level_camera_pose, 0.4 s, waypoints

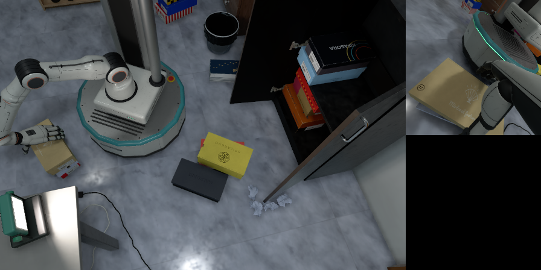R -825 1549 677, -7 100 -2, 74 6 66, 136, tips 20 -34 163, 30 168 164, 6 168 165, -18 169 160, -40 165 132. Base. Camera 1747, 4 90 43, 100 -5 0
R294887419493600498574506566136t500500500i500500500m500500500r500500500l500500500 B500500500

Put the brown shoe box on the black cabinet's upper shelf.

R295889420494600499574506567136t502500500 B500500499
